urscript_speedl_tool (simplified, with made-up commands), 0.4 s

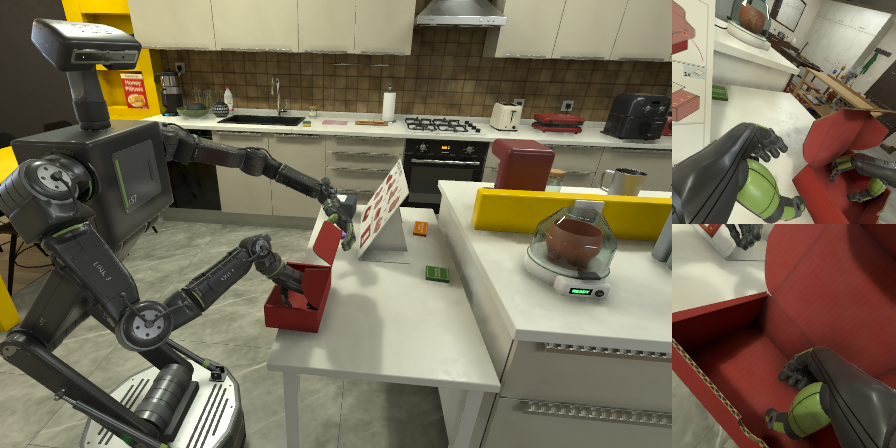R -91 637 805, 0 100 1, 99 0 12, 41, tips 18 21 124, 21 76 125, 4 77 125, -12 77 121, -27 80 109. L 3 544 1019, -36 46 -81, -92 -4 39, 62, tips 15 -8 124, 21 -85 125, 4 -85 125, -13 -86 121, -28 -88 109. Base. Camera 1394, 1 43 90, 100 -2 0

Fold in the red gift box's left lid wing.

right: speedl(in_tool([0.000, 0.000, 0.000, 0.00, 0.00, 0.00]), a=5)
right: rq_move(125)
right: set_thumb([-0.008, -0.011, -0.002])
right: set_index([0.000, 0.000, 0.000])
right: set_middle([0.000, 0.000, 0.000])
right: set_ring([0.000, 0.000, 0.000])
right: set_little([0.000, 0.000, 0.000])
left: speedl(in_tool([-0.002, -0.032, -0.008, 0.16, 0.32, -0.27]), a=5)
left: rq_move(90)
left: set_thumb([0.000, 0.000, 0.000])
left: set_index([0.000, 0.000, 0.000])
left: set_middle([0.000, 0.000, 0.000])
left: set_ring([0.000, 0.000, 0.000])
left: set_little([0.000, 0.000, 0.000])
set_base([0.000, 0.000, 0.000])
